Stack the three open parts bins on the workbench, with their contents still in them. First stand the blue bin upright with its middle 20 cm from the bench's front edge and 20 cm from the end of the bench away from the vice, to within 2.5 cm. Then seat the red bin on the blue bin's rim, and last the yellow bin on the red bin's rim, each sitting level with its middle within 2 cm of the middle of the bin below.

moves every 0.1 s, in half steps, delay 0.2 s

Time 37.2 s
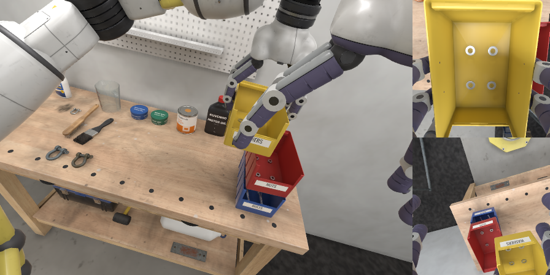C539 R555544301500600500411500545202t529383735i529616735m471616735r471384735e571496190 L558568382501599514598502480142t529585735i529417735m471417735r471584734e446521386

L573504487e557514437
L551504492e533510456
L532506496
L514502502
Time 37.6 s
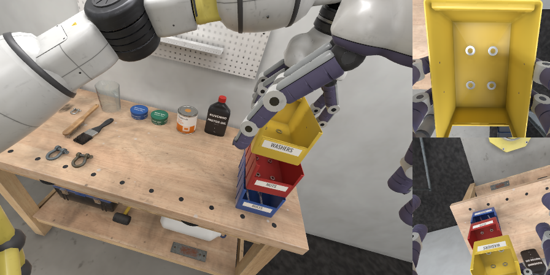C539 R555544301500600500411500545202t529383735i529616735m471616735r471384735e571496190 L579569376502599514598501479142t529585735i529417735m471417735r471584734e467526365

hold
L500496504
hold
L500500500
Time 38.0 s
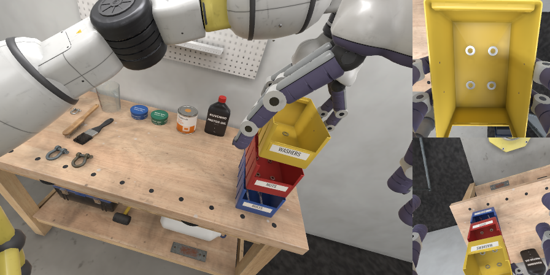C539 R555544301500600500411500545202t529383735i529616735m471616735r471384735e571496190 L582570376503599516598501480142t529585735i529417735m471417735r471584734e468526363

L500510502
L498518504
L498522504
L500518502
